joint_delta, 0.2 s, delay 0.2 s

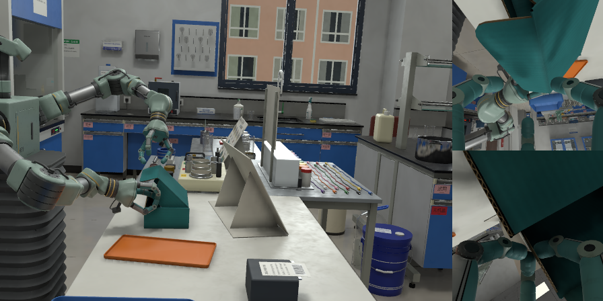R joints 69 44 -97 126 11 -74 81, 571 -96 951, 89 34 -29, 6 56 83, 4, tips 0 -10 132, 13 10 133, -4 3 132. L joints 118 29 -124 89 -43 58 33, 531 38 1064, -5 -63 -77, 94 22 -24, 66, tips 0 40 144, 36 -21 144, -36 -21 144. Torso joints 355. Base. Camera 704 -1581 1389, 6 98 -17, 100 -5 5

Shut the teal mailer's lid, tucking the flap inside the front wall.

R500501499499498502500496t500501499i497496498m503499498 L522334457341372725385512t500507503i504498503m496498503 B500500500
